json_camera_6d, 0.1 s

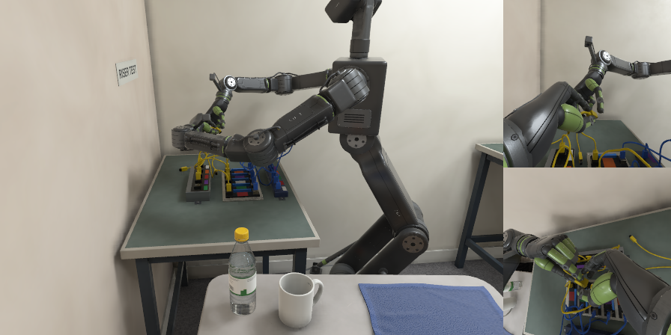R -136 -152 1340, 31 78 -54, -83 50 24, 28, tips 15 25 124, 24 68 126, 6 68 126, -10 41 58, -22 41 53. L -143 -151 1317, 58 21 79, 35 81 -48, 0, tips 15 -35 125, 16 -57 126, 7 -44 64, -10 -42 57, -22 -41 52. Base. Camera 553, -1 -94 -35
{"right": {"position": [-0.136, -0.152, 1.340], "rotation": [-0.461, -0.378, -0.803, -0.832, 0.498, 0.244], "gripper": 0.028, "thumb": [0.015, 0.025, 0.124], "index": [0.024, 0.068, 0.126], "middle": [0.006, 0.068, 0.126], "ring": [-0.010, 0.041, 0.058], "little": [-0.022, 0.041, 0.053]}, "left": {"position": [-0.143, -0.151, 1.317], "rotation": [0.737, -0.549, -0.395, 0.347, 0.808, -0.475], "gripper": 0.000, "thumb": [0.015, -0.035, 0.125], "index": [0.016, -0.057, 0.126], "middle": [0.007, -0.044, 0.064], "ring": [-0.010, -0.042, 0.057], "little": [-0.022, -0.041, 0.052]}, "base": [0.000, 0.000, 0.000]}

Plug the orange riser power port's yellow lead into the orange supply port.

{"right": {"position": [-0.137, -0.154, 1.341], "rotation": [-0.461, -0.378, -0.803, -0.832, 0.498, 0.244], "gripper": 0.029, "thumb": [0.015, 0.026, 0.124], "index": [0.024, 0.069, 0.126], "middle": [0.006, 0.069, 0.126], "ring": [-0.010, 0.040, 0.063], "little": [-0.022, 0.040, 0.057]}, "left": {"position": [-0.143, -0.151, 1.316], "rotation": [0.737, -0.548, -0.395, 0.347, 0.809, -0.475], "gripper": 0.000, "thumb": [0.016, -0.049, 0.121], "index": [0.018, -0.043, 0.121], "middle": [0.007, -0.045, 0.063], "ring": [-0.010, -0.042, 0.057], "little": [-0.021, -0.041, 0.052]}, "base": [0.000, 0.000, 0.000]}
